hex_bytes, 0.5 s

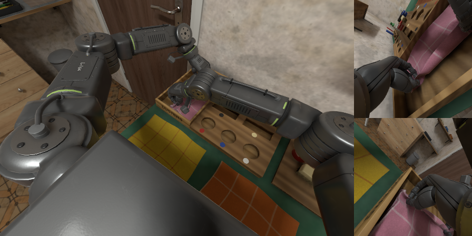R -4 453 365, 2 99 12, -77 -7 64, 0, tips 14 32 104, 16 42 100, 3 39 98, -10 50 103, -24 52 92. L 104 451 496, 14 98 15, -77 1 63, 0, tips 15 -33 103, 20 -45 102, 4 -43 101, -11 -51 102, -23 -52 92. Base. Head 34 57. Camera 1281, 0 84 54, 100 0 0

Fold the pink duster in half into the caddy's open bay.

7F486D7E07387F3813FFF8008008008008008008008008008008008008008008007F68767E47F780A803FFF800800800800800800800800800800800800800800800800800800800800
